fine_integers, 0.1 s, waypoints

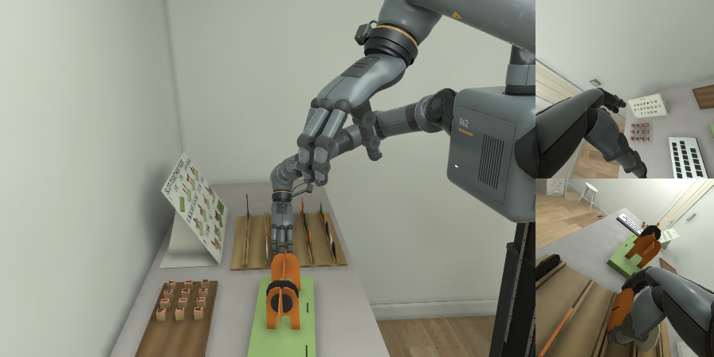R 525 -308 55, 0 0 -100, 22 98 0, 72, tips 16 2 124, 28 91 124, 6 90 125, -16 85 121. L 539 333 533, 0 0 -100, -91 -42 0, 96, tips 17 13 122, 29 -106 123, 6 -107 125, -18 -107 121. Base. Camera 686 844 701, -9 -94 -34, -99 11 -4
52524,-30821,5534,3449,31187,69,7169,1648,244,12373,2760,9083,12438,560,9042,12460,-1599,8488,12077,53917,33281,53292,26469,-16899,-12,9600,1687,1264,12196,2906,-10597,12349,560,-10689,12459,-1799,-10703,12099,0,0,0

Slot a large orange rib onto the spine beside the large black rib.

52509,-30826,5623,3544,31153,137,5690,1729,599,12431,2691,8816,12448,560,9019,12460,-1587,8501,12077,53910,33209,53276,26384,-17093,-90,9600,1684,1264,12196,2906,-10597,12349,560,-10689,12459,-1799,-10703,12099,0,-1,0
